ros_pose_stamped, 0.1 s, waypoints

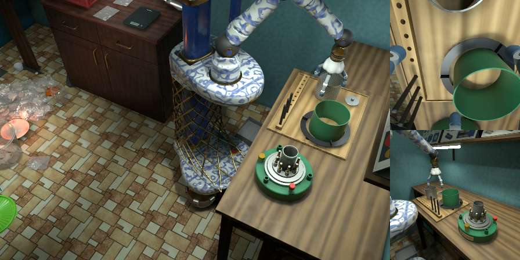R 416 309 194, 0 0 -100, 99 -16 0, 132, tips 0 -74 147, 64 37 147, -63 37 147. Base. Camera 1014 -939 1340, -51 40 -76, 62 78 0
pose: {position: {x: 0.4160, y: 0.3094, z: 0.1937}, orientation: {x: 0.762, y: 0.647, z: -0.001, w: 0.001}}
gripper: {position: 0.1319}
thumb: {thumb_x: 0.0000, thumb_y: -0.0741, thumb_z: 0.1468}
index: {index_x: 0.0644, index_y: 0.0371, index_z: 0.1469}
middle: {middle_x: -0.0635, middle_y: 0.0370, middle_z: 0.1469}
base: {forward: 0.0000, left: 0.0000, turn_left: 0.000}

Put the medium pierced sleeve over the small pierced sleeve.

pose: {position: {x: 0.3790, y: 0.4090, z: 0.1735}, orientation: {x: 0.763, y: 0.646, z: 0.003, w: 0.003}}
gripper: {position: 0.1312}
thumb: {thumb_x: 0.0000, thumb_y: -0.0740, thumb_z: 0.1469}
index: {index_x: 0.0636, index_y: 0.0371, index_z: 0.1468}
middle: {middle_x: -0.0637, middle_y: 0.0373, middle_z: 0.1469}
base: {forward: 0.0004, left: -0.0004, turn_left: 0.000}
